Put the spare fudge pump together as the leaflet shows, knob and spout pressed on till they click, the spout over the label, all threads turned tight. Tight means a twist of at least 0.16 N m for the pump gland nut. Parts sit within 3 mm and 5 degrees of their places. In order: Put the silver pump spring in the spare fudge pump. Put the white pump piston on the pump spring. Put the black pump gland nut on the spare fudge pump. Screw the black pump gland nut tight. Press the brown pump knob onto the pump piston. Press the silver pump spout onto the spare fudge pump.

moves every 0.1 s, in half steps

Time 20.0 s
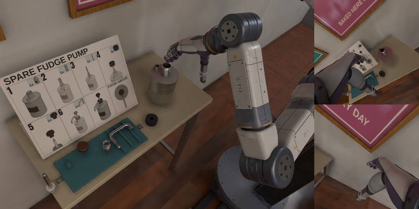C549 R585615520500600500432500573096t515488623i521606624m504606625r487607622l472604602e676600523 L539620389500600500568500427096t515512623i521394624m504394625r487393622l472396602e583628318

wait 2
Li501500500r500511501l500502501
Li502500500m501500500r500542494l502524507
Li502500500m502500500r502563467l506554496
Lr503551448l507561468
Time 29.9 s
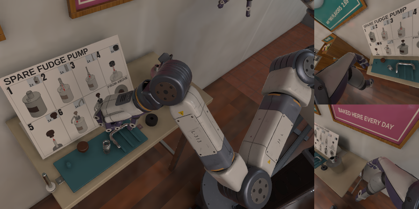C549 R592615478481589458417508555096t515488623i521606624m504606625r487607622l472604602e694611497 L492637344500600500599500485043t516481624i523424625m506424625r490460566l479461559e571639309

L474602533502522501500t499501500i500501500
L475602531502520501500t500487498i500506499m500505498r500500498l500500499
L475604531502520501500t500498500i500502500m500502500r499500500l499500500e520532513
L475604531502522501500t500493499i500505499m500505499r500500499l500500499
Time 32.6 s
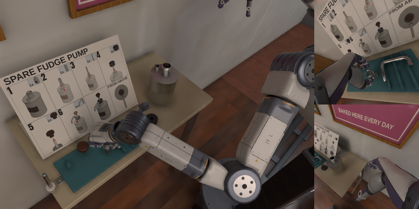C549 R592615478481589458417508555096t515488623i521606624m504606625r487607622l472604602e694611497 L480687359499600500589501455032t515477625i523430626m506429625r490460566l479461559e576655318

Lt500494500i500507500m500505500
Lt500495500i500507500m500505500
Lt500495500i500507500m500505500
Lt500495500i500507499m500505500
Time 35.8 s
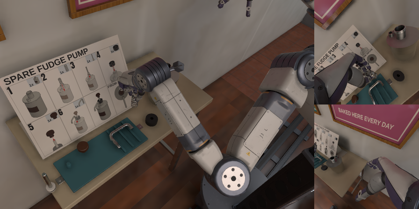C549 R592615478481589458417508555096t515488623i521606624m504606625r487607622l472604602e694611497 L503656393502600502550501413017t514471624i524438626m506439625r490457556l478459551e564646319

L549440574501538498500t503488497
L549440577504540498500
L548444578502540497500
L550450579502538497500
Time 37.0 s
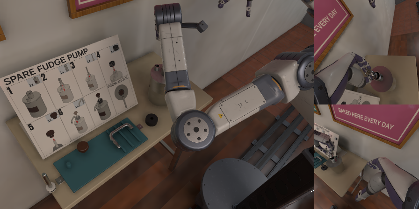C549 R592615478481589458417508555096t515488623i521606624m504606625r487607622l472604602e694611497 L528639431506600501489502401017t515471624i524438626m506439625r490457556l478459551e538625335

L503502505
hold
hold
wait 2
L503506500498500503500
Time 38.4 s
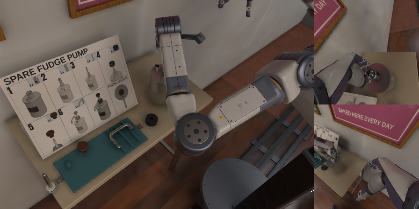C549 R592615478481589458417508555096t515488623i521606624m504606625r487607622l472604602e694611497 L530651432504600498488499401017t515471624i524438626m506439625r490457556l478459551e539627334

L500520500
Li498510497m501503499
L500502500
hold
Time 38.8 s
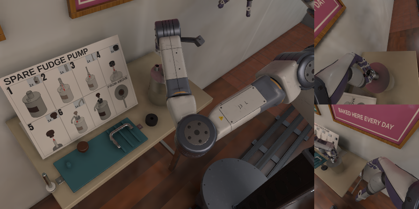C549 R592615478481589458417508555096t515488623i521606624m504606625r487607622l472604602e694611497 L530653432503600498488499401017t515471624i524438626m507439625r490457556l478459551e540628333

hold
Lt501494499i499505499m500501500
Lt500499500i500499500m499500500
Lt500502500i500498500m500498500
L500502500t500504500i500496500m500495500
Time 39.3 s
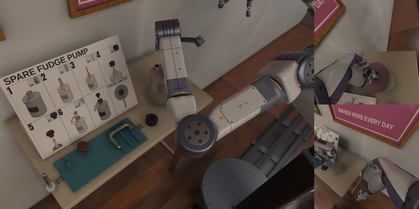C549 R592615478481589458417508555096t515488623i521606624m504606625r487607622l472604602e694611497 L530653432503600498488499401020t514473625i524437626m506439625r490457556l478459551e540628333

Lt500507499i500491499m501490500r500501502l500501501
Lm500489501r500504504l501502505
Lt501502500i499495500m500491501r500501505l500501504
Lm500498500r500501503l500501503
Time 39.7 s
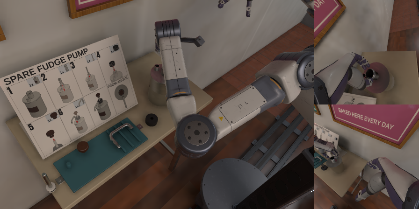C549 R592615478481589458417508555096t515488623i521606624m504606625r487607622l472604602e694611497 L530653432504600498488499401036t515479624i524429625m507428625r490459560l478460554e540628333

L493492489498496499500t501496500i499501500m500502500r500500506l501501505
L478480473499490502500t500492499i500504499m500505499r500501504l501501503
L461474449499482502500t500495500i500505500m500505500r500501504l501500504
L444478426500474500500t500501500i500501500m499500500r500500502e535528469
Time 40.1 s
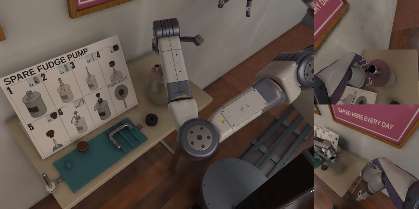C549 R592615479481588458417508555096t515488623i521606624m504606625r487607622l472604602e694611497 L525650427503600498495498400026t515473624i524432625m507431625r490460565l479461559e542630331

L432486411500470500500t500497500i500502500m500502500r500500501l500499500e542532466
L428494408499468502500t500502500i500501500m500499500l500500501e540526468
L426500406499466502500t500496500i500503500m500502500l500500499
L428508408499466502500t500493498i500504499m500504499r500500497l500500498
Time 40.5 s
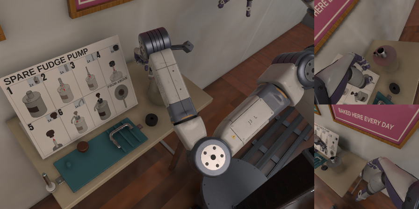C549 R592615478481589458417508555096t515488623i521606624m504606625r487607622l472604602e694611497 L510648408503600499518499402025t515473624i523434625m506432625r490460566l479461560e551636324

L428512408499466502500t501489498i499505499m500506499l501500497
L428516408499466502500t500502500i500499500m500501500r500500501l500500501
L428520408499468502500t499506502m500498501r500500502e525508481
L429524409499468502500t499507502l500500502e521504483
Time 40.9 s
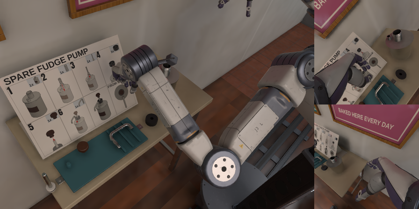C549 R592615478481589458417508555096t515488623i521606624m504606625r487607622l472604602e694611497 L495651390503600500541499409020t515470624i523435625m506435625r490460565l478461559e557640321

L429524409499466502500r500500501e517504488
L429526409499466502500e513504493
L431528410498466503500e507500495
L429528412498466503500e502498497
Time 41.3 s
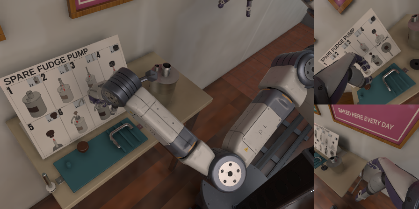C549 R592615478481589458417508555096t515488623i521606624m504606625r487607622l472604602e694611497 L482655373503600501559499419024t515472625i523434625m506433625r490460566l479461560e559640319

L429528412499468502500e497496500
L428528410499468502500e490492503
L428530410498466503500
L428528410498466503500
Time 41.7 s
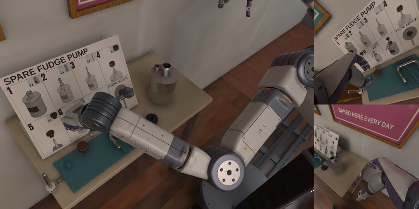C549 R592615478481589458417508555096t515488623i521606624m504606625r487607622l472604602e694611497 L465662353502600500578499438024t515472625i523434625m506433625r490460566l479461560e557639319

L428526413498466503500
L427524412498466503500
L431522416499468502500
L440516425499472502500
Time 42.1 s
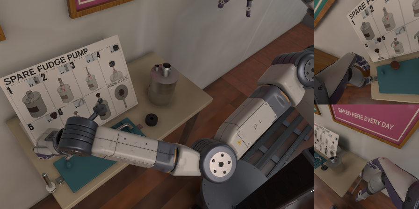C549 R592615478481589458417508555096t515488623i521606624m504606625r487607622l472604602e694611497 L451667335501600500591499457024t515472625i523434625m506433625r490460566l479461560e551635323

L450510441498478503500
L464506459498484503500
L475502473498490503500
L484500485499494502500
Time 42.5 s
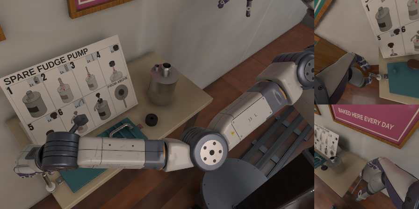C549 R592615478481589458417508555096t515488623i521606624m504606625r487607622l472604602e694611497 L443669325501600500595499469024t515472625i523434625m506433625r490460566l479461560e545629327

L492500494499496502500
L497500498
L498500499
hold
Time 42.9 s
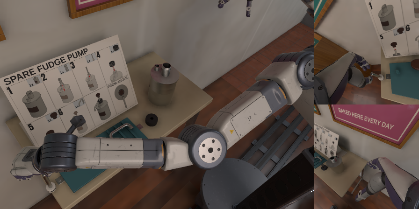C549 R592615478481589458417508555096t515488623i521606624m504606625r487607622l472604602e694611497 L442670324500600499596500471024t515472625i523434625m506433625r490460566l479461560e544629328

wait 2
L500510500
L500524500
L500540500
L500548500
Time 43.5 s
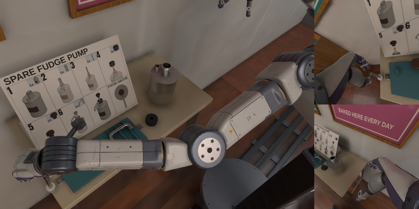C549 R592615478481589458417508555096t515488623i521606624m504606625r487607622l472604602e694611497 L442674324500600499596500471024t515472625i523434625m506433625r490460566l479461560e544630329

L501550498
L500542500
L500530500
L500516500
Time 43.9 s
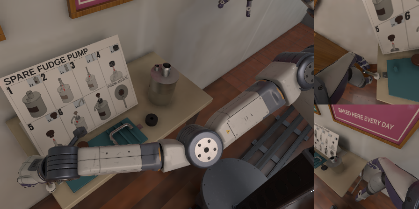C549 R592615478481589458417508555096t515488623i521606624m504606625r487607622l472604602e694611497 L442682324500600499596500471024t515472625i523434625m506433625r490460566l479461560e544633331

hold
hold
Lt500494500i500504500m500505500
L500500500
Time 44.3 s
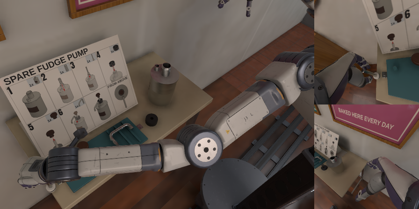C549 R592615478481589458417508555096t515488623i521606624m504606625r487607622l472604602e694611497 L442683324500600499596500471019t515470625i523436625m506436625r490460566l479461560e544633331

Lt500494500i500504500m500505500
Lt500495500i500504500m500505500
Lt500495500i500504500m500505500
Lt500495500i500504500m500505500
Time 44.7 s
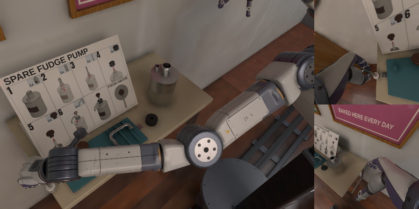C549 R592615478481589458417508555096t515488623i521606624m504606625r487607622l472604602e694611497 L442683324500600499596500471007t515464625i524441625m506442625r490460566l479461560e544633331

Lt500495500i500504500m500505500
Lt500499499i500499500m500505500
Lt501493497i500502499m500502498
Lt501488495i499504498m499503497r500500497l500500498
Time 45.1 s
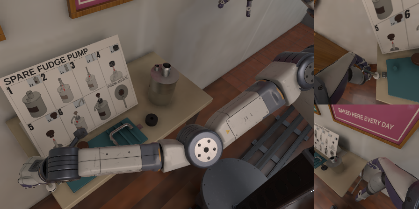C549 R592615478481589458417508555096t515488623i521606624m504606625r487607622l472604602e694611497 L442683324500600499596500471005t515462624i524441625m507444625r490460566l479461560e544633331

L500498500i499505498l501500497
L500482500t501490497r500500497
L500466500i499506498r500500497l501499497
L500460500r500500497
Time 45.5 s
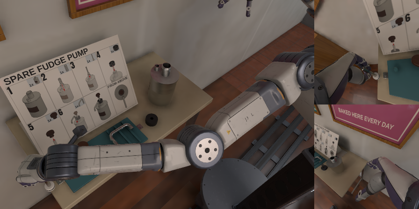C549 R592615478481589458417508555096t515488623i521606624m504606625r487607622l472604602e694611497 L442679324500600499596500471003t515461624i524441625m506445624r490460562l479460556e544632330

L502464501m500504499r500500497l500500498
L500476500500500497500i498507498r500500497l500500498
L500486500t501490497l500500498
Lt501488496i498508497m500504498r500499497l500499498
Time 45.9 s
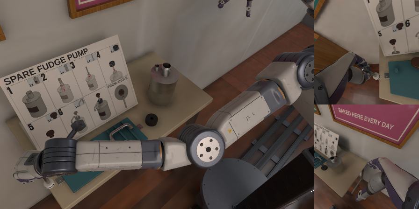C549 R592615478481589458417508555096t515488623i521606624m504606625r487607622l472604602e694611497 L442674324501600499596499471002t515461624i523441625m506446625r490460559l479460553e544630329

Lt501487496i499509497l500499498
hold
Lr499499499l500499499
hold
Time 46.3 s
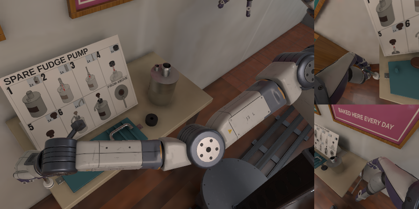C549 R592615478481589458417508555096t515488623i521606624m504606625r487607622l472604602e694611497 L442674324501600499596499471001t515460624i525441625m506446624r490459557l478459551e544630329

L509498512502506501500e514504488
L527492534502514501500r500498499
L547486557500522500500
L559478574500528500500
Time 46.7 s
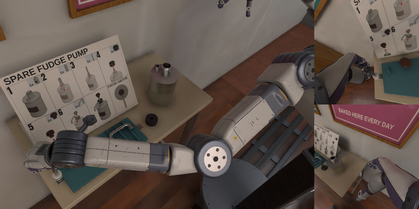C549 R592615478481589458417508555096t515488623i521606624m504606625r487607622l472604602e694611497 L448673332500600499592499460001t515460624i525441625m506446624r490457556l478458551e549634325

L564472581502532501500
L566466585502536501500
L566462582501536498500
L566458582501536498500
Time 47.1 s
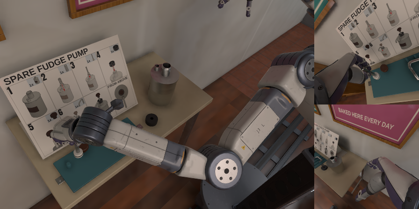C549 R592615478481589458417508555096t515488623i521606624m504606625r487607622l472604602e694611497 L462666348499600499579500439001t515460624i525441625m506446624r490457556l478458551e557640320

L564456581503534500500
L563454582503534500500i497510496e509500492
L561452581501536498500
L561452581501536498500
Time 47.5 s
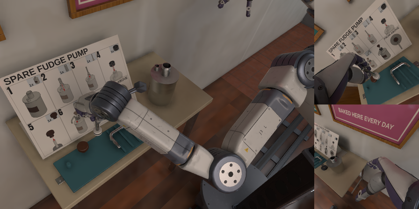C549 R592615478481589458417508555096t515488623i521606624m504606625r487607622l472604602e694611497 L475656365499600500562501422001t514460624i524442625m506446624r490457556l478458551e559640319

L562452579503536500500
L564450581503534500500
L561450581501534498500
L563452582501536498500
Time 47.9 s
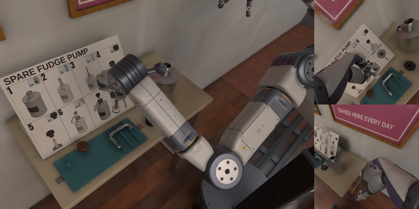C549 R592615478481589458417508555096t515488623i521606624m504606625r487607622l472604602e694611497 L489647381499600501542501409001t514460624i524442625m506446624r490457556l478458551e557639320

L561456581501536498500e476482511
L561458581501534498500e472478513
L563458582501534498500e468478518
L566462582502534497500e467480523
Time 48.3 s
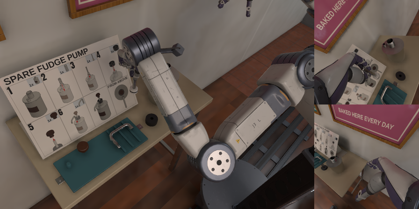C549 R592615478481589458417508555096t515488623i521606624m504606625r487607622l472604602e694611497 L502638398500600502518502402001t514460624i524442625m506446624r490457556l478458551e551635323

L564466583502534497500e465478526
L566470585503534500500e465472526
L567476586503534500500
L567484586501534498500
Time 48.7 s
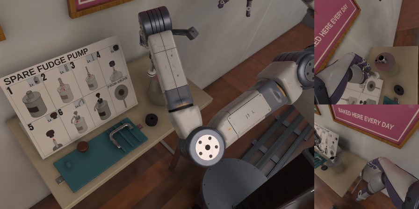C549 R592615478481589458417508555096t515488623i521606624m504606625r487607622l472604602e694610497 L516633415501600502493503400001t514460624i524442625m506446624r490457556l478458551e544630329

L561492581501532498500t502488495m500502499
L554500573501528498500
L544502557501522498500
L532504540503516500500
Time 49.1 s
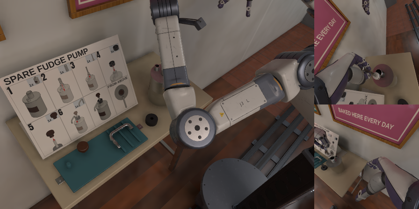C549 R592615478481589458417508555096t515488623i521606624m504606625r487607622l472604602e694610497 L527632429502600502475502403002t514460624i524442625m506446624r490457556l478458551e537623335

L520504526503510500500
L512502514501506498500
L505500509500504500500
L502500504
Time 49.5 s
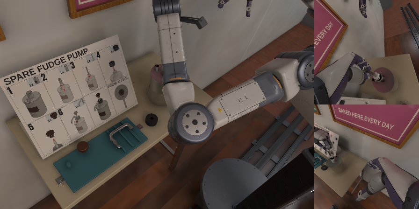C549 R592615478481589458417508555096t515488623i521606624m504606625r487607622l472604602e694610497 L529633432502600502471503404002t514460624i524442625m506446624r490457556l478458551e536621337

hold
hold
hold
hold
L498506499501500498500
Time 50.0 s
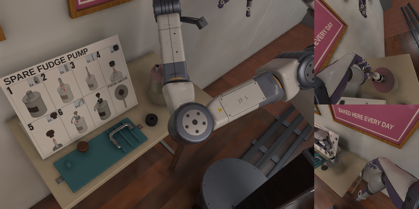C549 R592615478481589458417508555096t515488623i521606624m504606625r487607622l472604602e694610497 L530633432502600503471503404002t514460624i524442625m506446624r490457556l478458551e536621337

L497512498501500496500
L497516498501500496500e505500491
L497520498
L498532499
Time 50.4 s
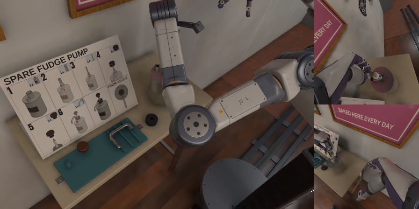C549 R592615478481589458417508555096t515488623i521606624m504606625r487607622l472604602e694611497 L529637431504600503471504404002t514460624i524442625m506446624r490457556l478458551e536621335

L500542500
L502550501
L500550500
L500536500
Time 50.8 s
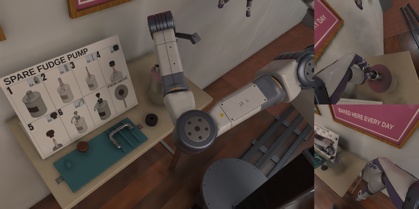C549 R592615478481589458417508555096t515488623i521606624m504606625r487607622l472604602e694611497 L529647431504600503471504404002t514460624i524442625m506446624r490457556l478458551e538624333

L500522500
hold
hold
L500500500
hold
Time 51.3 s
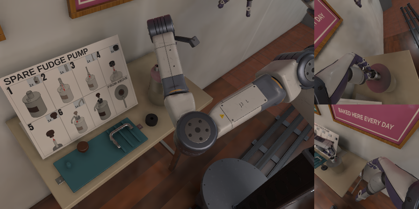C549 R592615478481589458417508555096t515488623i521606624m504606625r487607622l472604602e694611497 L529649431504600503471504404002t514460624i524442625m506446624r490457556l478458551e539625333

hold
Lt501494498i499505498m500501499
Lt500499500i500500501m500500501
Lt500502500i500498500m500498500
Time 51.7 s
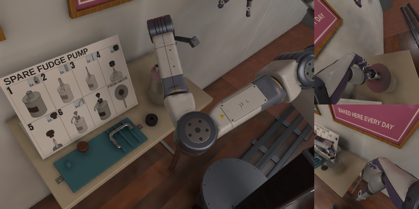C549 R592615478481589458417508555096t515488623i521606624m504606625r487607622l472604602e694611497 L529649431504600503471504404003t514461624i524441625m506445624r490457556l478458551e539625333

Lt500504500i500496500m500496500
Lt500508500i500494499m500492500r500501502l500501501
Li500493499m500491500r500503503l500500503
Lt501505500i500498500m501495500r500502506l500501503
